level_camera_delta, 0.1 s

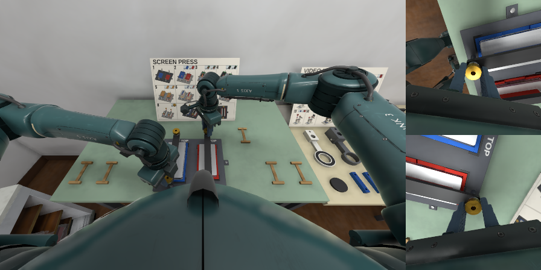R 18 427 382, -1 100 0, -48 0 88, 29. L -115 427 175, 0 100 0, 44 0 90, 27. Base. Head 0 50. Camera 517, 0 77 64, 100 0 0

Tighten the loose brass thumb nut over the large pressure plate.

R502500501500556499492 L501500500500544500493 B500500500 E499500
